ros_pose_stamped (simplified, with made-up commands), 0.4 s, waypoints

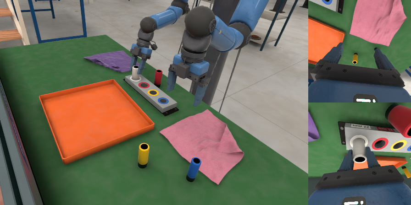R 360 -166 80, 34 5 -94, -15 99 0, 38. L 526 223 215, 0 0 -100, 0 100 0, 94. Base. Camera 1007 490 569, -63 -50 -60, -68 73 10
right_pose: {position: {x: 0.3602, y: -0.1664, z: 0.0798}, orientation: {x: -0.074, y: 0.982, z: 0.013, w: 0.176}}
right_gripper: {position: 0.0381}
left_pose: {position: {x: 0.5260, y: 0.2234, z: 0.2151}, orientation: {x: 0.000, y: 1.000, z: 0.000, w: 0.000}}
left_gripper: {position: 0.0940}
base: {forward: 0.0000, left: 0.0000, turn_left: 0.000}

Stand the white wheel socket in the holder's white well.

right_pose: {position: {x: 0.3602, y: -0.1664, z: 0.0758}, orientation: {x: -0.075, y: 0.982, z: 0.015, w: 0.174}}
right_gripper: {position: 0.0531}
left_pose: {position: {x: 0.5268, y: 0.2229, z: 0.2148}, orientation: {x: 0.000, y: 1.000, z: 0.000, w: 0.000}}
base: {forward: 0.0004, left: -0.0001, turn_left: 0.000}
